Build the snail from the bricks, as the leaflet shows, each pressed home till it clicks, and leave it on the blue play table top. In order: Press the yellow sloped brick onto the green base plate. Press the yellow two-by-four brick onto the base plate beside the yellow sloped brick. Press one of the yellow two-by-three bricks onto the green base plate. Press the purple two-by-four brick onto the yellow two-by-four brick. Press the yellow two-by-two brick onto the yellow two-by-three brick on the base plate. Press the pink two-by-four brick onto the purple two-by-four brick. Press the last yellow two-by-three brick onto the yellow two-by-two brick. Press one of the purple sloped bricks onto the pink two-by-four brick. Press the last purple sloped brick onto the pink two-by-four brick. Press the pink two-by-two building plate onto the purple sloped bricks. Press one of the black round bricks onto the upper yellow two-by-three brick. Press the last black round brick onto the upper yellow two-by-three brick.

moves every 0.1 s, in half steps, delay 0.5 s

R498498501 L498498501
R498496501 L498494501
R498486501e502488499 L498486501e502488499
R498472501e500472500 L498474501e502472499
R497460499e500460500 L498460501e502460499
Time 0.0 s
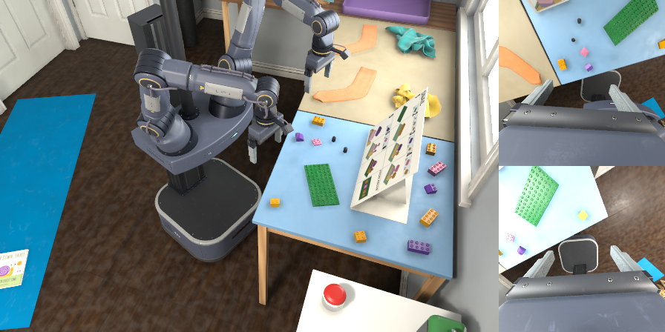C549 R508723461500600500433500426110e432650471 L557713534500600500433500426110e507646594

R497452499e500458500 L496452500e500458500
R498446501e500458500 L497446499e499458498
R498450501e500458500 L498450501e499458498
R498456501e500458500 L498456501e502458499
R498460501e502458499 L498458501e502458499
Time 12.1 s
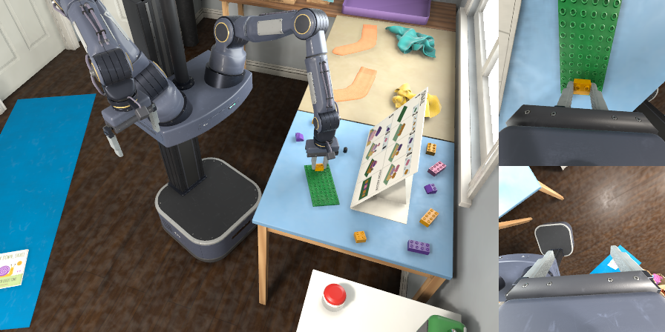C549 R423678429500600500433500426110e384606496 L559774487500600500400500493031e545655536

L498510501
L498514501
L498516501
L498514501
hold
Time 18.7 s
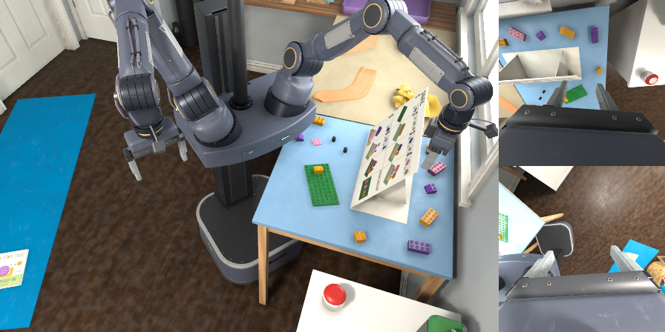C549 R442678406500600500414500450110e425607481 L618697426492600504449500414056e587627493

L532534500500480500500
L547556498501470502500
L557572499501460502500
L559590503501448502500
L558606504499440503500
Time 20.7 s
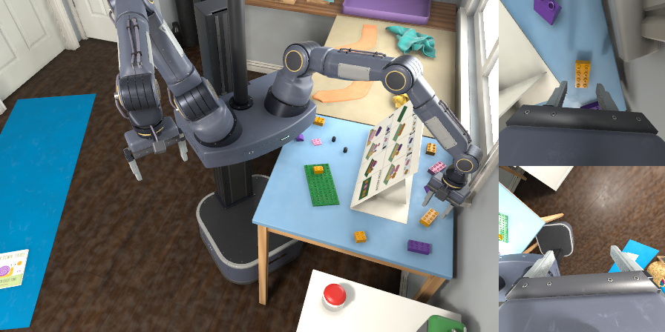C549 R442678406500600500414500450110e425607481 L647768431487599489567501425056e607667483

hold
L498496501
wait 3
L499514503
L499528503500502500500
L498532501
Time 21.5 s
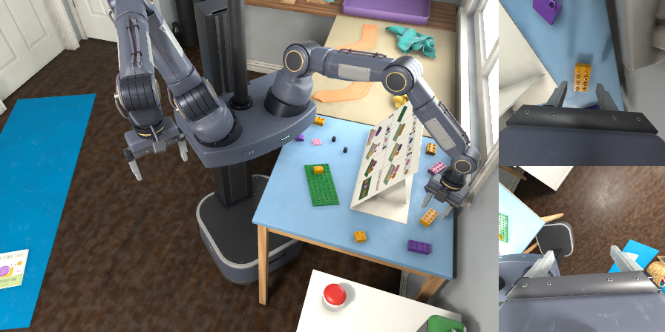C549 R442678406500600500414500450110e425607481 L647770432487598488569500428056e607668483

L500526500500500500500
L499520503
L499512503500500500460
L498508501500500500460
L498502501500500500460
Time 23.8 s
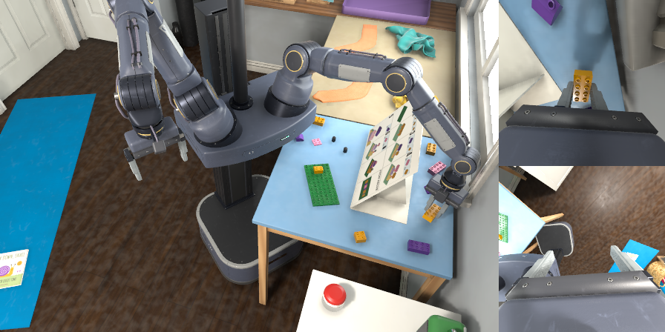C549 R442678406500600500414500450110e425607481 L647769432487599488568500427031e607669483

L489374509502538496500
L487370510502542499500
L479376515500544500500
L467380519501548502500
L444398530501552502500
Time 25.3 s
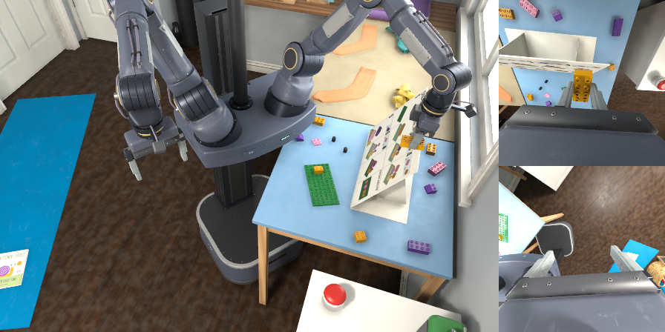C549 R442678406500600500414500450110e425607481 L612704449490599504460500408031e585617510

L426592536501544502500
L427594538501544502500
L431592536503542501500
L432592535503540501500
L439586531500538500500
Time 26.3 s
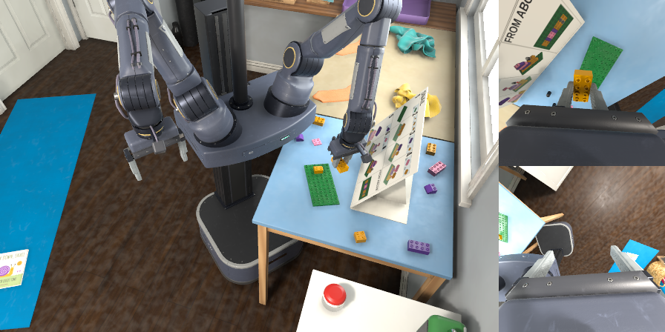C549 R442678406500600500414500450110e425607481 L571751469495599516405500469031e583622496

L490522506500506500500
L498516504
L499512503
L501508502
L500506500
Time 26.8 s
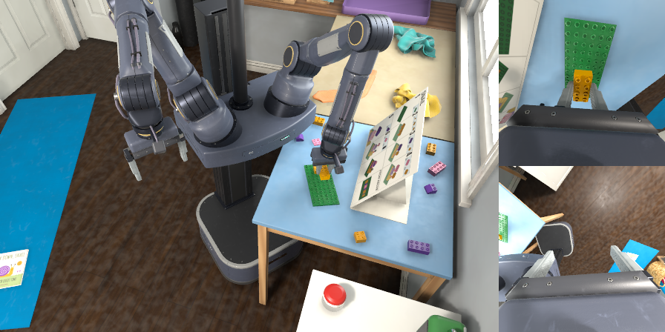C549 R442678406500600500414500450110e425607481 L560765474498598517400500491031e576631479

L501504502
hold
L499500503
hold
hold
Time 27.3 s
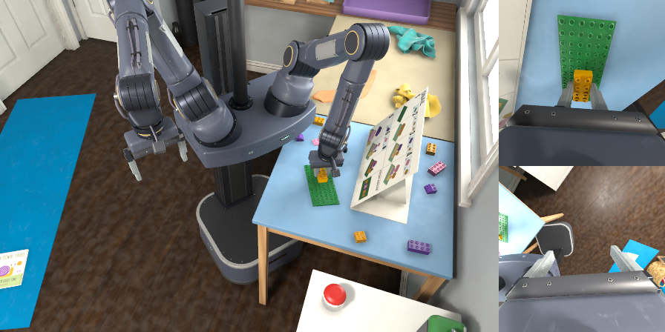C549 R442678406500600500414500450110e425607481 L560769474498598517400500492031e573635474

hold
hold
hold
L501500502
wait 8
L500512504
L501524506
L502524508
L501518506
L500512504
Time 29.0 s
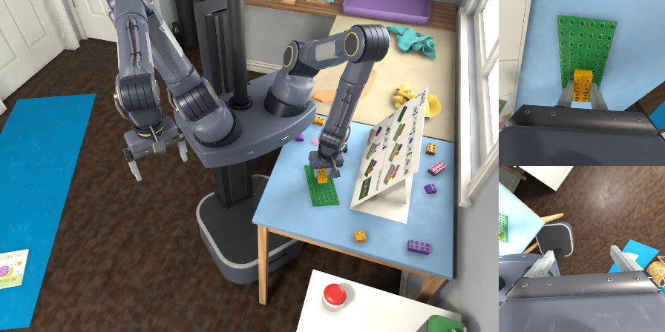C549 R442678406500600500414500450110e425607481 L560770474498598517400500492031e573635473

L499508503
L501504502
L501504502
L500508500
L498514501
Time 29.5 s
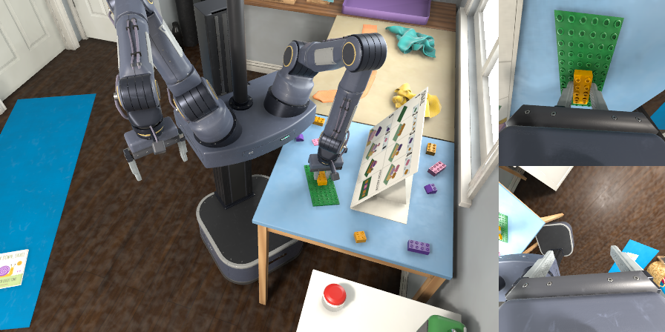C549 R442678406500600500414500450110e425607481 L560775475498598517400500492031e572639470

L498518501
L499522503
L499518503
hold
hold
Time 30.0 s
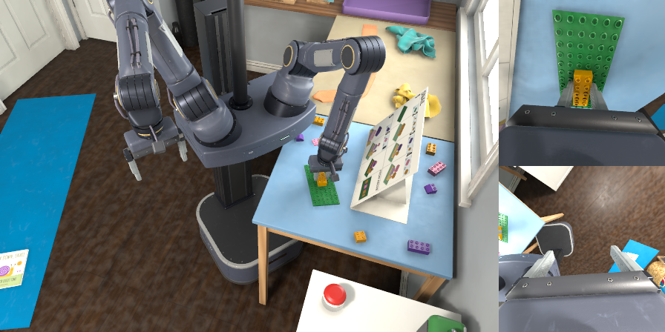C549 R442678406500600500414500450110e425607481 L560776475499598518400500492031e571641468

L501512502
L501506502500500500515
L501504502
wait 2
L499498503
L499488503
L499476503
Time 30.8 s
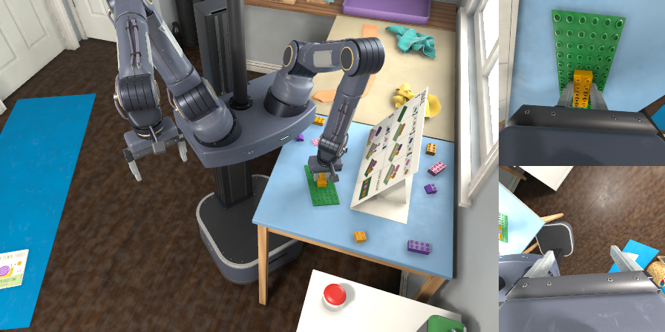C549 R442678406500600500414500450110e425607481 L560777475499598518400500492031e571641468

L499462503
L504450502e526460545
L518440503500502500500
L535430508501504502510
L554418510503504501500
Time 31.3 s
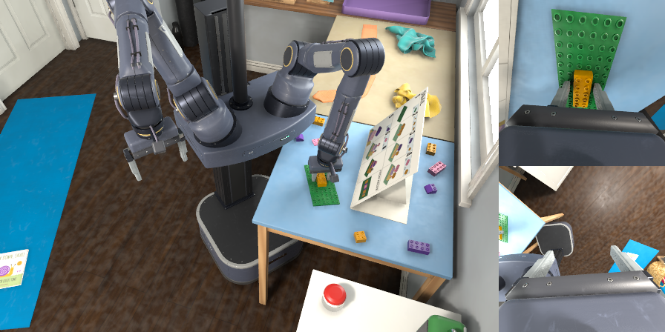C549 R442678406500600500414500450110e425607481 L560776475499598518400500492046e571641468

L572410512503506501500
L582406515503508501500
L590404515504508500500
L590406515504508500500
L590408515504508500500
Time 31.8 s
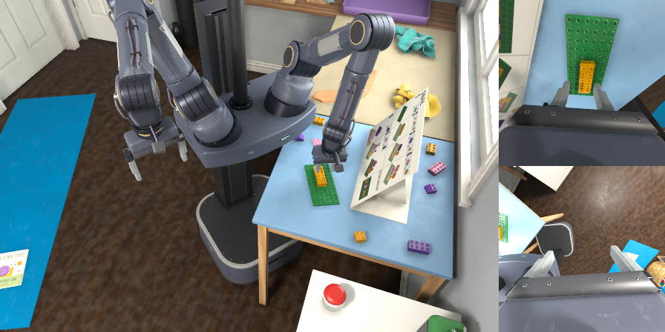C549 R442678406500600500414500450110e425607481 L564762476499598518400500494046e578630482

L590408515504508500500
L594406515503508498500
L594410515502508499500
L596414514503508501500
L602420513504508500500
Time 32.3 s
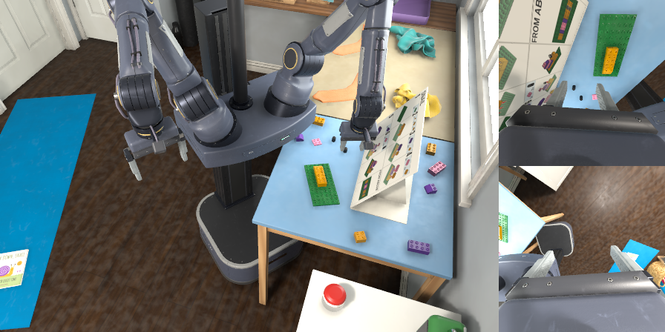C549 R442678406500600500414500450110e425607481 L585738479500598521400500500056e585616512

L608428511503508498500
L617446511503510498500
L623468509503512498500
L629492506503512498500
L627512507502512499500
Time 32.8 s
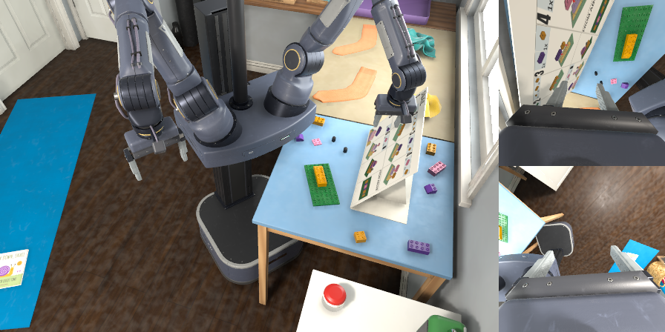C549 R442678406500600500414500450110e425607481 L609714482501597523400500508056e582612527

L619540514502512499500
L601566522501512497500
L580592530501512497500
L557608534501510497500
L542618540499508498500
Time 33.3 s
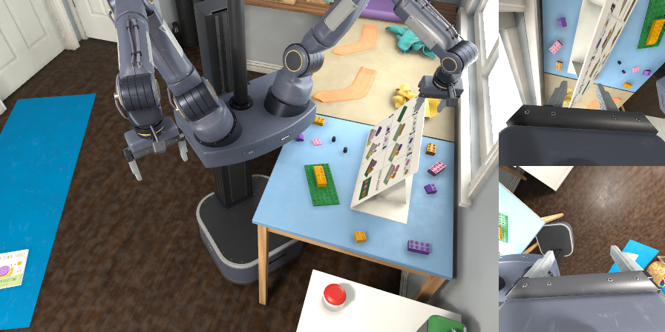C549 R442678406500600500414500450110e425607481 L640702484504597525401500517056e589616524

L530618543497506499500
L521618548497504499500
L517618553496502500500
L511608554493502500500
L505600557491504501500
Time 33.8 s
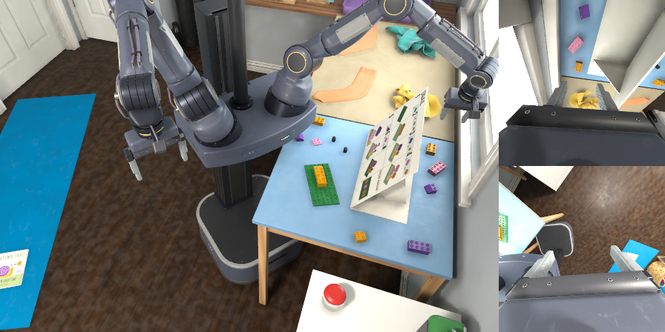C549 R442678406500600500414500450110e425607481 L665721490507596526404499527056e604631517

L504582546491506501500
L504572539492508502500
L506554527494508501500
L507538519496506500500
L503518510
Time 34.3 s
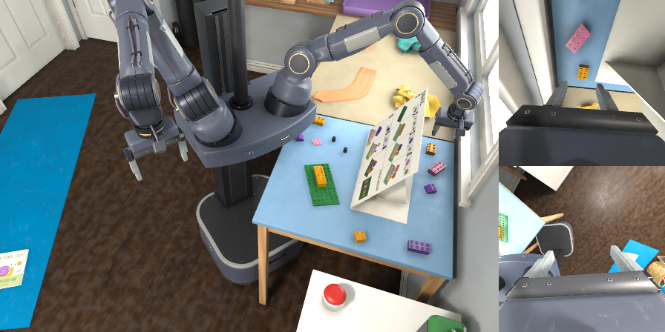C549 R442678406500600500414500450110e425607481 L671752503507597523405499530056e614645519

hold
L498498501
hold
hold
hold
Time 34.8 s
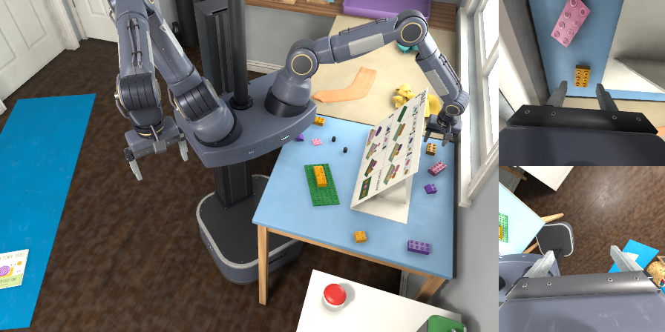C549 R443678406500600500414500450110e425607481 L673769512506598516407500536056e620655525

L497498499
hold
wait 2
L496510498500502500500
L494524494
L495530496500502500500
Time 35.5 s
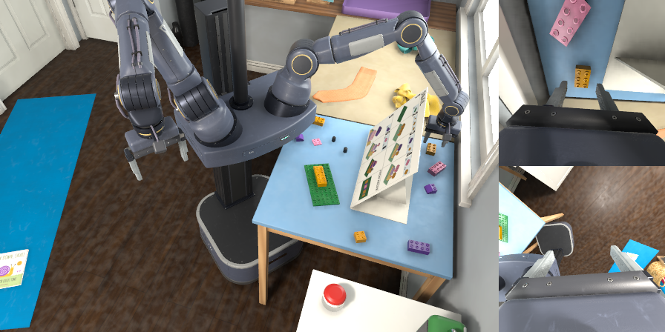C549 R443678406500600500414500450110e425607481 L673770512506598516407500536056e620655525

L497526499
L498520501
L498512501500500500460
L498506501500500500460
L499502503500500500460
hold
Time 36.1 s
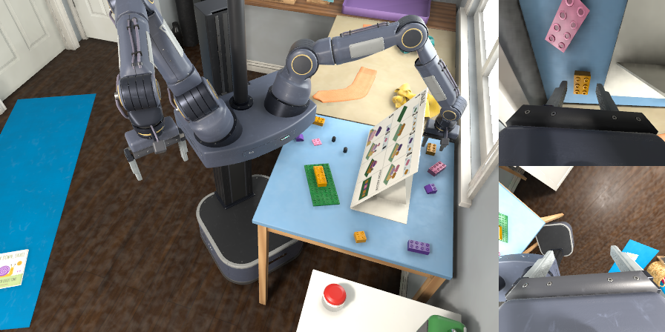C549 R443678406500600500414500450110e425607481 L673775511506598516407500537056e621658524

hold
L497498499499500498460
L497498499499500498469
hold
hold
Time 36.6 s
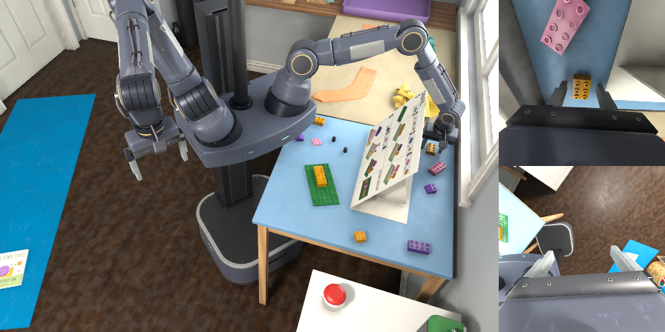C549 R442678406500600500414500450110e425607481 L673778512506598516407500537052e622661523

hold
L501486502
L501474502
L500458500
L496450498
L497438488503498501500
L496428472
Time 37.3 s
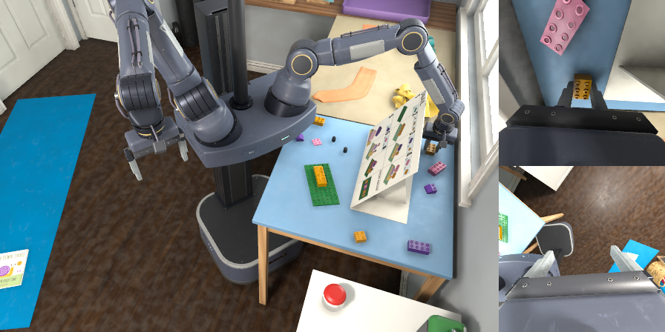C549 R443678406500600500414500450110e425607481 L673778511507599516407500537031e622661524

L491412457504496500500e477452488
L488400447503494498500
L484390445503494498500
L481388447504494500500
L475388450
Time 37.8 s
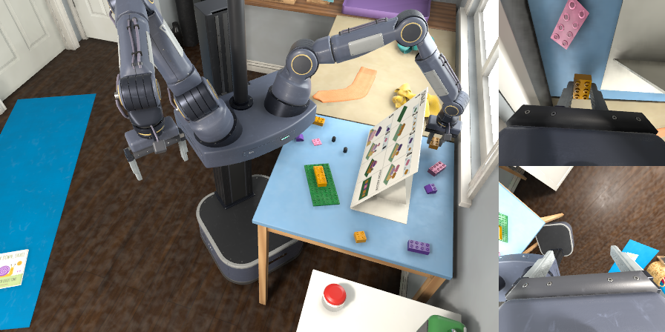C549 R442678406500600500414500450110e425607481 L673767510507598516407500537031e619653524

L468386454500496500500
L457388458500496500500
L447392461501496502500
L435396464501496502500
L425406467498496501500
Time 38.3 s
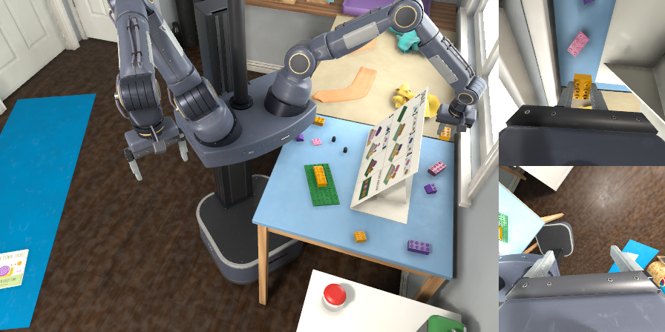C549 R442678406500600500414500450110e425606481 L670741497507598520406500533031e611639520

L408424473498494501500
L391444475498494501500
L383476478497492502500
L377504479497490502500
L385536481498490504500
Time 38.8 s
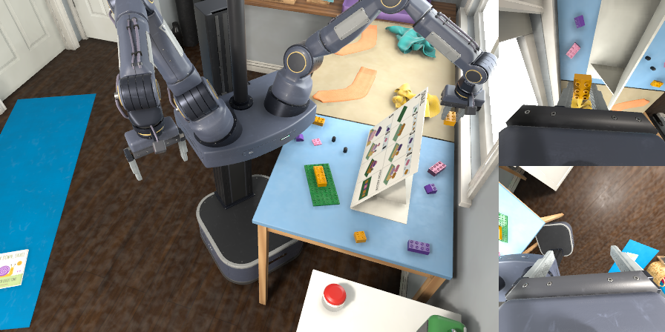C549 R442678406500600500414500450110e425606481 L658712486507598521404500529031e599625521

L388558479498490501500
L399574478498488501500
L406582478498488501500
L411586478498488501500
L413588477498488501500
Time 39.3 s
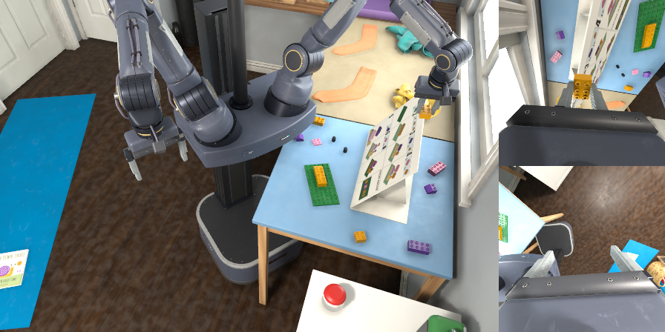C549 R442678406500600500414500450110e425606481 L630701479505598519403501523031e585613527

L414588476498488501500
L415588477498488501500
L413590477498488501500
L415588477498488501500
L421582479498488501500
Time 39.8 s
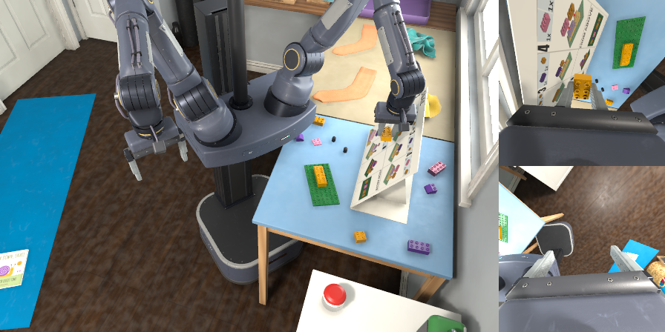C549 R442678406500600500414500450110e425606481 L603721473503598518401501513031e585614521

L426578480498490501500e485548414
L436568482498492501500e479544424
L444560484498492501500e474540432
L456546488499494498500e476534447
L468536493499496498500e481528460
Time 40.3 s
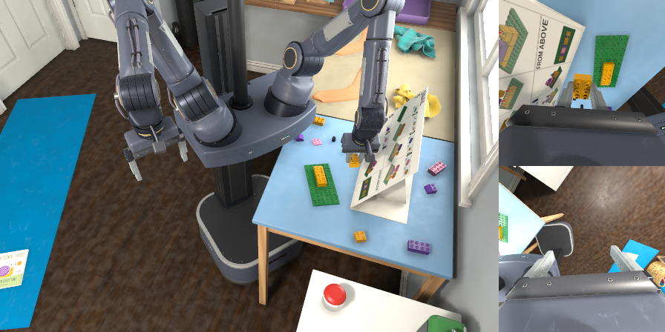C549 R442678406500600500414500450110e425606481 L583742467501598518400500503031e586622499

L481526495498496501500e487520473
L489520497e492516482
L496516500
L499512503
L499508503
